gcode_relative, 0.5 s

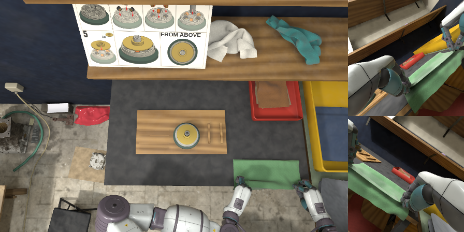R 540 -178 40, 43 13 -89, 86 25 45, 0, tips 20 53 153, 32 63 155, 6 64 153. L 509 78 40, 53 -10 -84, -82 16 -54, 0, tips 20 -49 154, 31 -60 154, 5 -61 154. Base. Camera 458 383 1209, 25 5 -97, 19 -98 0

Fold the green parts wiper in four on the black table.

T1 G91 G1 X-12.0 Y-2.0 Z-6.7 A0.1 B-0.7 C-0.8 S0.4
T2 G91 G1 X-19.0 Y-3.0 Z-6.5 A-0.4 B-1.8 C-4.5 S0.0
